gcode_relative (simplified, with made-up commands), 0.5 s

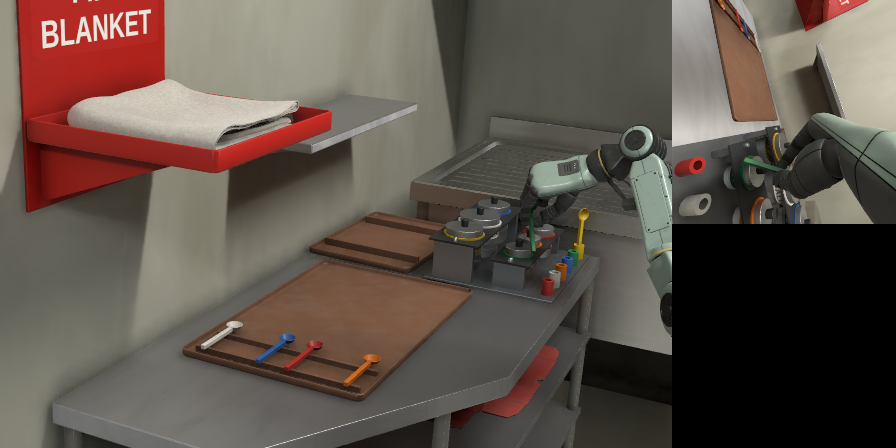R 633 227 140, 53 20 -83, -6 98 19, 0, tips 20 46 149, 22 68 150, 8 54 76, -13 52 68. Base. Camera -1286 713 716, 95 -5 -30, -3 -100 5

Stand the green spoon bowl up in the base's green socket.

G91 G1 X86.9 Y-81.9 Z-1.5 A-2.1 B-11.0 C6.4 S0.0
